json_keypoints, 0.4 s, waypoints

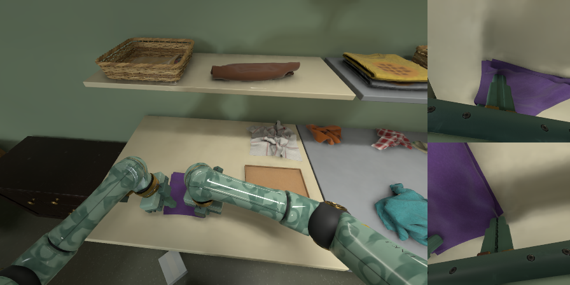R 361 56 840, 7 -1 -100, -17 -99 0, 2. L 372 177 837, 4 -38 -92, 100 9 1, 0. Base. Head 6 46. Camera 136 8 1405, 69 7 -72, 10 -99 0
{"right": {"points": [352.6, 57.6, 960.2, 362.5, 67.1, 840.5, 358.8, 45.6, 840.5]}, "left": {"points": [367.4, 222.7, 948.3, 382.4, 178.2, 837.5, 362.5, 176.3, 837.3]}, "base": [0.0, 0.0, 0.000], "head": [0.101, 0.800]}

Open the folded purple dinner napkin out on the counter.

{"right": {"points": [352.5, 52.1, 959.9, 362.3, 60.4, 840.2, 358.9, 40.7, 840.2]}, "left": {"points": [367.5, 222.7, 947.0, 382.3, 178.7, 835.9, 362.4, 176.8, 835.8]}, "base": [0.2, 0.0, 0.000]}
